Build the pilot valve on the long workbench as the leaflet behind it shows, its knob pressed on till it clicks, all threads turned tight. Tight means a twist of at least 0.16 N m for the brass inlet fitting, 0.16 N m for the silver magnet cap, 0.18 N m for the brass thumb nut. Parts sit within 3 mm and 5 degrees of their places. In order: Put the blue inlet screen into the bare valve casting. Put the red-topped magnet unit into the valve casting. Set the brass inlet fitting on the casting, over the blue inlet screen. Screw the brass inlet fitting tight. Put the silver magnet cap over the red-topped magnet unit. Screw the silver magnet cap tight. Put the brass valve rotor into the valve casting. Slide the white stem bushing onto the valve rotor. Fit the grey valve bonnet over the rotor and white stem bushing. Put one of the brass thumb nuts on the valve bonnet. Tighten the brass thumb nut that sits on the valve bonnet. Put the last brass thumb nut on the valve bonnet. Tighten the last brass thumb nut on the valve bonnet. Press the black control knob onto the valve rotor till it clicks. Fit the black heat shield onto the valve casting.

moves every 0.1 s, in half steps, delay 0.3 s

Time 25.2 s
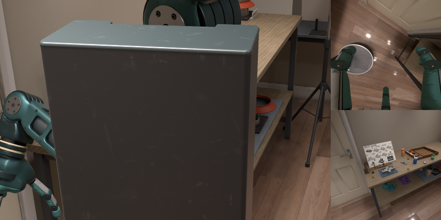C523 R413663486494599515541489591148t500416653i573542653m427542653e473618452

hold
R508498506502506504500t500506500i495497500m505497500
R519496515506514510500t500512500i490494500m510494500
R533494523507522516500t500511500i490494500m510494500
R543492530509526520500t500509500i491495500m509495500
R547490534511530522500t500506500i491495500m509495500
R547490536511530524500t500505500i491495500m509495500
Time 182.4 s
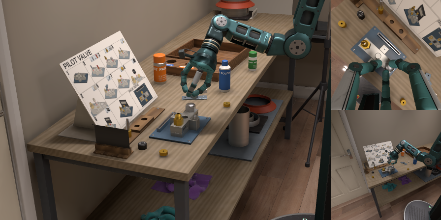C523 R514664661455589497512509599017t500482651i513508651m485509651e604628669

hold
hold
hold
hold
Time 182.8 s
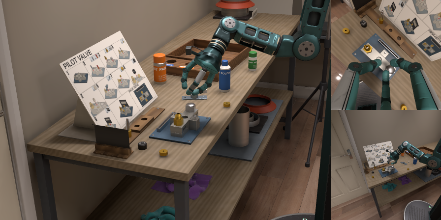C523 R514662659445584497510510599025t500479652i518510652m482511653e611629667

R498502499
hold
hold
R500502500
hold
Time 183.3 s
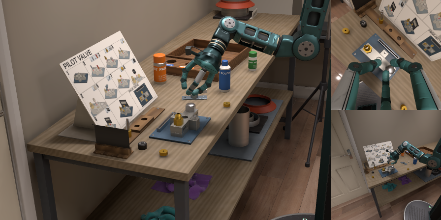C523 R514662659446584497510510599025t500479652i518510652m482511653e611629667

B501500500
B509500500
B524500500
B541500500
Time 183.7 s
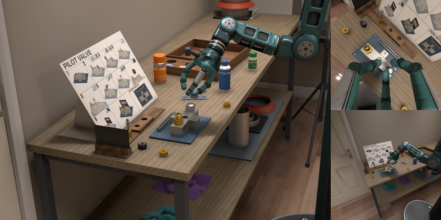C523 R514663659446584497510510599025t500479652i518510652m482511653e611629667

B552500500
B555500500
B551500499
B541500499
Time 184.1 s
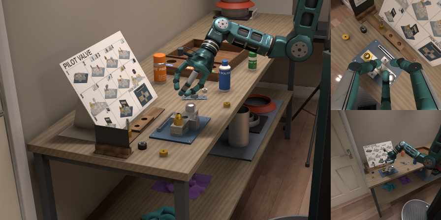C523 R505662656445583497510510599025t500479652i518510652m482511653e603629664

B525500499
hold
hold
hold
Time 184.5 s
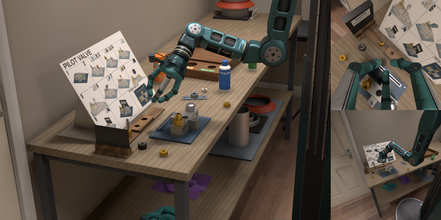C523 R484663648446584498510509599025t500479652i518510652m482511653e584629657

hold
hold
hold
hold
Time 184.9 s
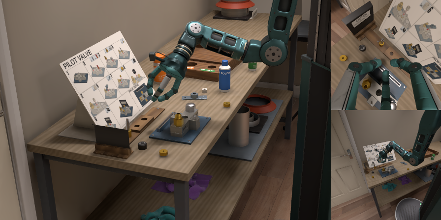C523 R486662649445584497510510599025t500479652i518510652m482511653e582629656

hold
hold
R489500494494508501500
R471502488489516501500
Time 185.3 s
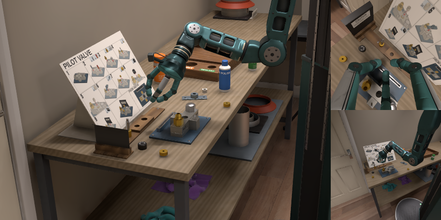C523 R485663648446584497510510599025t500479652i518510652m482511653e582629656

R456502481482522501500
R450500479479526501500
R449500478476528502500
R453502479478528503500
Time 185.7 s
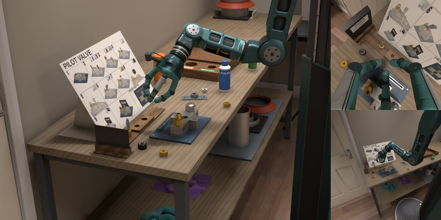C523 R481663647445583497517515597025t500479652i518510652m482511653e581629656

R462514483482522504500
R473526486488516503500
R485532493
R494526498497502500500
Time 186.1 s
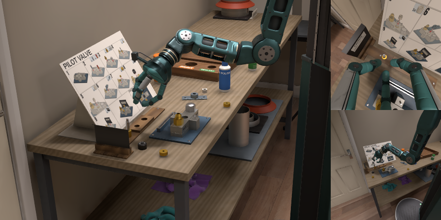C523 R472663643444583495533528590025t500479652i518510652m482511653e576628656

R500514500
R502504501
hold
hold
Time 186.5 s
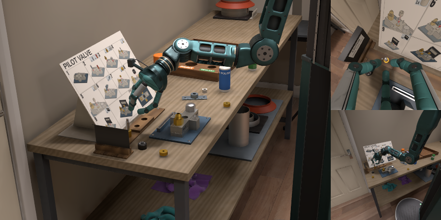C523 R468669641443582494539534585025t500479652i518510652m482511653e574628655

R494502498503500487500
R487504497504500472500
R480504497504500465500
R478508498502500461500
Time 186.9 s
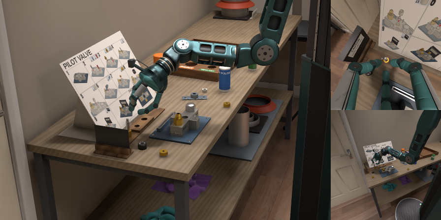C523 R469669641443582494539534586025t500479652i518510652m482511653e574628655

R477510497503500460500
R480512497505500458500
R481520495506500459500
R481526498504500462500
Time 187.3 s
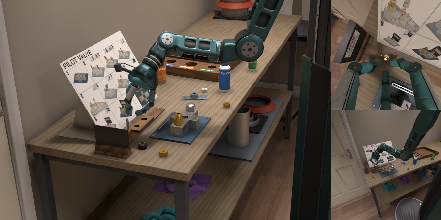C523 R465671641465594496546521586025t500479652i518510652m482511653e562624655

R484536498503500470500
R488542499502500478500t500503500i498499500m503499500
R496542499501500488500t500505500i496498500m504497500
R500536500501500496500m505497500
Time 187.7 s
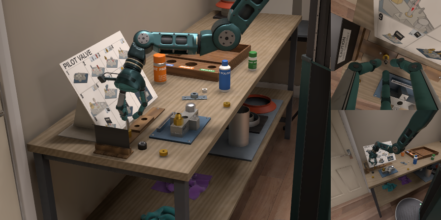C523 R462676640492600499550505587025t500479652i518510652m482511653e543614655

R503522500t500505500i496498500m505497500
R501508498500498500500t500505500i496498500m505497500
Rt500505500i496498500m505497500
R500500500500500500500t500505500i496498500m505497500
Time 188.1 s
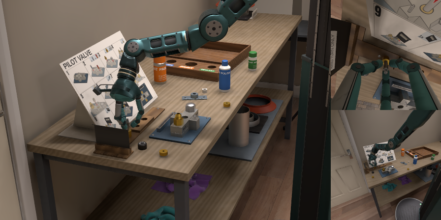C523 R461684640500600500550500587017t500484652i515509652m486508653e533606655

Rt500501500i499499500m502499499
Rt500506496i491495495m509495494
Rt500513492i483490489m517490488
Rt500517490i479488485m522488485
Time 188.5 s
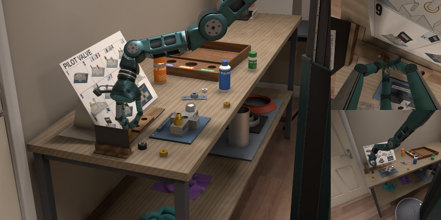C523 R461684640500600500550500587009t500488653i512507653m489506654e533605655

hold
hold
hold
hold
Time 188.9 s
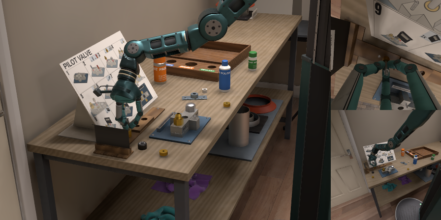C523 R461684640500600500550500587006t500489652i511506652m491505652e533606655

R500498500
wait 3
R500482500
R503466502
R521456506500504500500
R546458513500508500500
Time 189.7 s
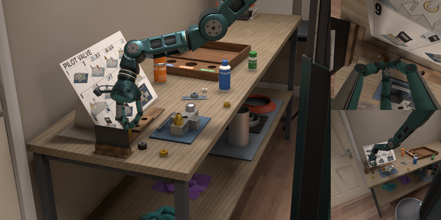C523 R461684640500600500550500587006t500489652i511506652m491505652e533606655

R576466523500512500500
R598474530500516500500
R608478533500518500500
R608480533500520500500
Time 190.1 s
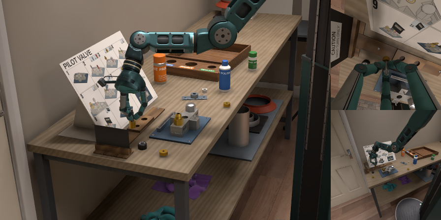C523 R465677641500600500552500586006t500489652i511506652m491505652e541612655

R607480535501520498500
R606482533500520497500
R600484531500518497500
R586492526501514498500
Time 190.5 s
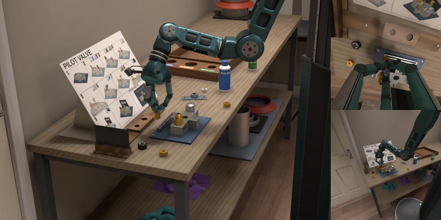C523 R486672648499600500562501579006t500489652i511506652m491505652e563624656

R553508516501508498500
R522522507500504500500
R502522501
R497512500
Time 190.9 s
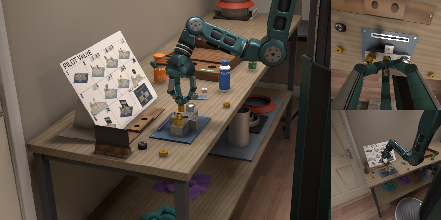C523 R508669654500600500572500570006t500489652i511506652m491505652e582629656

R497504500501500498500
R500502500
hold
hold
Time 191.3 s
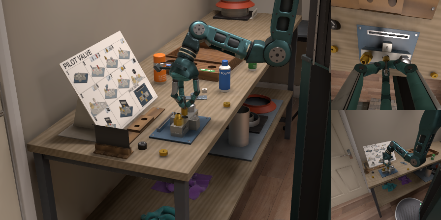C523 R509672655500600500572500569006t500489652i511506652m491505652e586629655

hold
R498502499
R500506497
R501510498
R503512500
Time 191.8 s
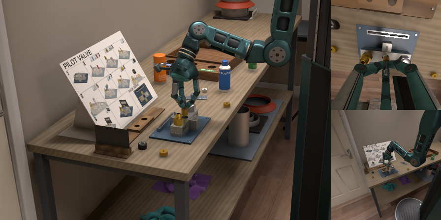C523 R509673655500600500572500569006t500489652i511506652m491505652e585629655

R500512500
R500512500
R500508500
hold
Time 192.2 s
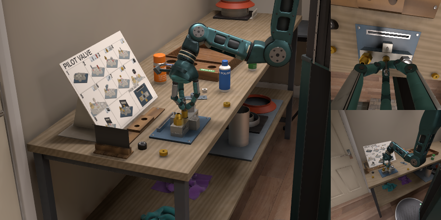C523 R509675654500600500572500569006t500489652i511506652m491505652e586629655

hold
R500508500
R500516500
R500520500
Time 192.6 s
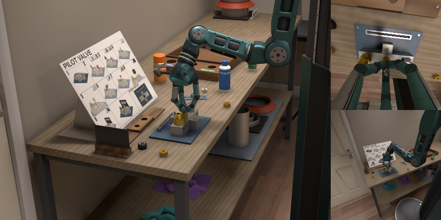C523 R509676654500600500572500569006t500489652i511506652m491505652e586629655

R500520500t500511494i485491490m516491490
Rt500504498i495497497m506497497
R501504498t500499500i501500500m499500500
Rt500499500m499501500
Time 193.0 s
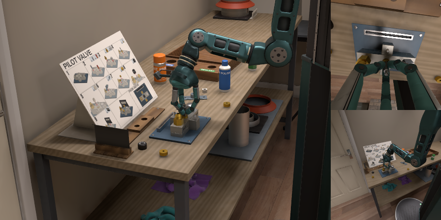C523 R509679654500600500572500569006t500489652i511506652m491505652e586629655

Rt500498500i501501500m499501500
R500502500t500498500i502501500m498501500
Rt500497500i503501500m497502500
Rm498501500
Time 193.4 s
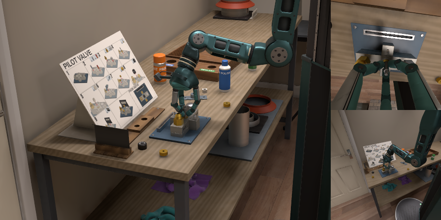C523 R509680654500600500572500569010t500487652i513507652m489506652e587629655

Rt500498500m497502500
Rt500498500
R500496500
R500482500
R500466503t500496500i502501500m497502500
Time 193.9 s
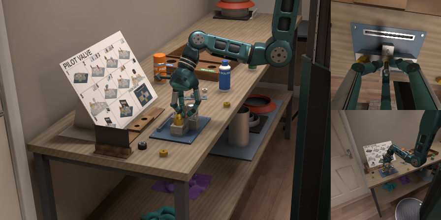C523 R509681654500600500572500569016t500484652i515509652m486508652e587629655

R498452509500502503500t500492500i507504500m493504500
R498448522502506507500
R496462548504514518500
R495484575505520526500
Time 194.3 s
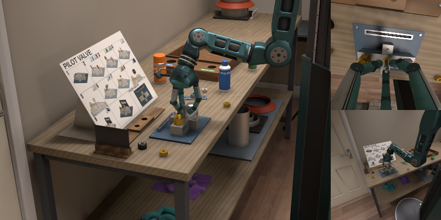C523 R509677654500600500572500569019t500482652i516509652m484509652e586629655

R501498594504526528500
R506500603505530526500
R515500608507532520500
R524500610506532515500
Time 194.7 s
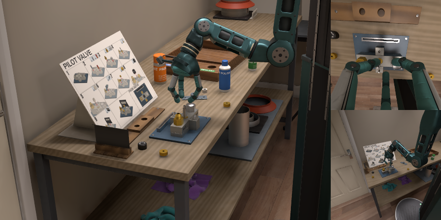C523 R508670663489599503578507563034t500475652i522513652m478513652e590630655

R531502610507532511500
R537502609508532509500
R544502607511532509500
R551500605511530511500
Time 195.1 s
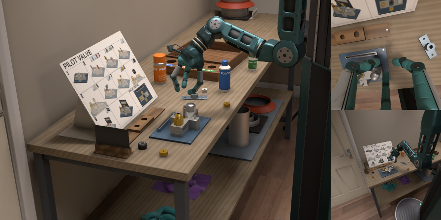C523 R510670682476597508586517547034t500475652i522513652m478513652e595630653

R553500602514530511500
R553500602516530512500
R546502604517528511500
R539504603517524511500
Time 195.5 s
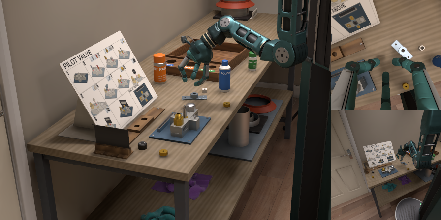C523 R519670708472594521594523526034t500475652i522513652m478513652e595630651

R527514586517518508500
R517526563512514507500
R508532532
R503528510
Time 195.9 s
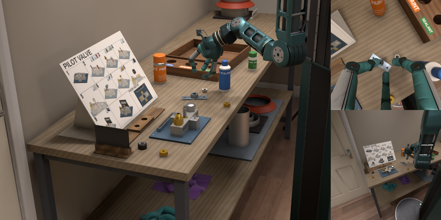C523 R529670729469588536595529511034t500475652i522513652m478513652e594630652

R500516500501500498500
hold
hold
hold
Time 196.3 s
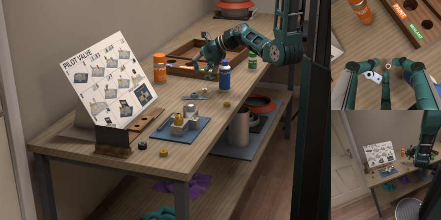C523 R531675738469585543595531506034t500475652i522513652m478513652e592630654

R500506500492500494500
R499514502481500488500
R499520504475500483500
R499524504472500481500
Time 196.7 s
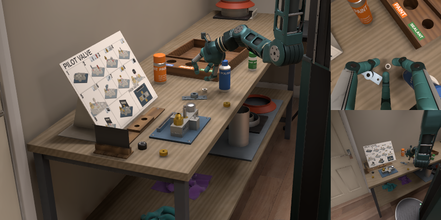C523 R531676738469585543595531506034t500475652i522513652m478513652e592630654

R499524504472500478500
R499524504472500478500
R499524504472500481500
R500528503472500481500
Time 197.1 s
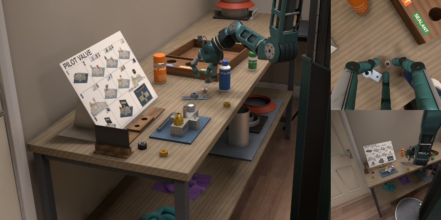C523 R531680738479593529598522502034t500475652i522513652m478513652e589629662

R500532503476500482500
R500536503481500485500t500502500i498499500m502499500
R499536502489500491500t500504500i496498500m504498500
R502530501495500496500m504498500
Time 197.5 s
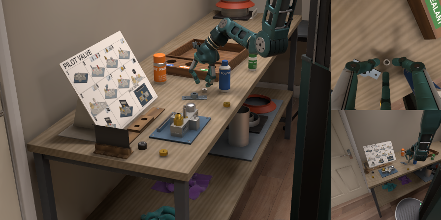C523 R532685738491599512600509500034t500475652i522513652m478513652e583627673

R500518500498498499500t500504500i496498500m504497500
R500506500t500504500i496498500m504497500
Rt500504500i496498500m504498500
Rt500504500i496498500m504497500
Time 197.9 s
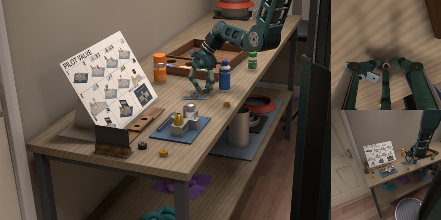C523 R532692738500600500600500499029t500478652i520512652m480511653e579625680

Rt500504500i496498500m504497500
Rt500504500i496498500m504497500
Rt500501499i497498498m504498498
Rt500506496i490495494m510494494
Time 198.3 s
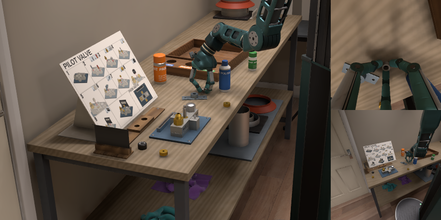C523 R532693738500600500600500500018t500483652i515509652m485509653e579624680

Rt500511494i485491490m515491490
Rt500512494i484491490m516491490
R500498500i485491491
R501484498
R501468496
